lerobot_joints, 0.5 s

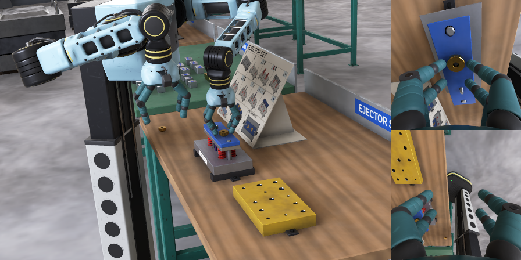R joints 99 118 -82 129 -75 108 -17, 245 -435 1117, -7 12 -99, -86 -51 0, 70, tips 19 -44 131, 19 43 131, -19 43 131, -19 -43 131. L joints 94 -2 -110 104 -88 74 -55, 288 -68 946, -3 8 -100, -94 -35 0, 31, tips 19 24 131, 19 -23 131, -19 -23 131, -19 23 131. Torso joints 777. Base. Camera 702 -1615 1521, -29 90 -34, 96 28 -8
{"right_j1.pos": 99.2, "right_j2.pos": 118.1, "right_j3.pos": -81.7, "right_j4.pos": 129.2, "right_j5.pos": -74.9, "right_j6.pos": 107.8, "right_j7.pos": -17.0, "right_grip.pos": 63, "right_thumb_x.pos": 18.8, "right_thumb_y.pos": -43.5, "right_thumb_z.pos": 130.5, "right_index_x.pos": 18.6, "right_index_y.pos": 43.0, "right_index_z.pos": 131.0, "right_middle_x.pos": -18.6, "right_middle_y.pos": 42.8, "right_middle_z.pos": 131.0, "right_ring_x.pos": -18.6, "right_ring_y.pos": -42.9, "right_ring_z.pos": 130.9, "left_j1.pos": 93.8, "left_j2.pos": -2.3, "left_j3.pos": -110.0, "left_j4.pos": 103.9, "left_j5.pos": -88.4, "left_j6.pos": 73.5, "left_j7.pos": -54.7, "left_grip.pos": 28, "left_thumb_x.pos": 18.8, "left_thumb_y.pos": 24.1, "left_thumb_z.pos": 131.4, "left_index_x.pos": 18.6, "left_index_y.pos": -23.3, "left_index_z.pos": 131.3, "left_middle_x.pos": -18.6, "left_middle_y.pos": -23.2, "left_middle_z.pos": 130.9, "left_ring_x.pos": -18.6, "left_ring_y.pos": 23.4, "left_ring_z.pos": 131.4, "t1.pos": 776.7, "forward.pos": 0.0, "left.pos": 0.0, "turn_left.pos": 0.0}

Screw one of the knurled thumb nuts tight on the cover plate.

{"right_j1.pos": 99.2, "right_j2.pos": 118.1, "right_j3.pos": -81.7, "right_j4.pos": 129.2, "right_j5.pos": -74.9, "right_j6.pos": 107.8, "right_j7.pos": -17.0, "right_grip.pos": 63, "right_thumb_x.pos": 18.8, "right_thumb_y.pos": -43.7, "right_thumb_z.pos": 130.5, "right_index_x.pos": 18.6, "right_index_y.pos": 43.2, "right_index_z.pos": 131.0, "right_middle_x.pos": -18.6, "right_middle_y.pos": 42.9, "right_middle_z.pos": 131.0, "right_ring_x.pos": -18.6, "right_ring_y.pos": -43.5, "right_ring_z.pos": 130.9, "left_j1.pos": 92.2, "left_j2.pos": -1.7, "left_j3.pos": -108.9, "left_j4.pos": 103.5, "left_j5.pos": -87.3, "left_j6.pos": 70.1, "left_j7.pos": 11.4, "left_grip.pos": 28, "left_thumb_x.pos": 18.8, "left_thumb_y.pos": 24.0, "left_thumb_z.pos": 131.5, "left_index_x.pos": 18.6, "left_index_y.pos": -22.9, "left_index_z.pos": 131.1, "left_middle_x.pos": -18.6, "left_middle_y.pos": -23.5, "left_middle_z.pos": 131.0, "left_ring_x.pos": -18.6, "left_ring_y.pos": 23.7, "left_ring_z.pos": 131.4, "t1.pos": 776.7, "forward.pos": 0.0, "left.pos": -0.1, "turn_left.pos": 0.0}
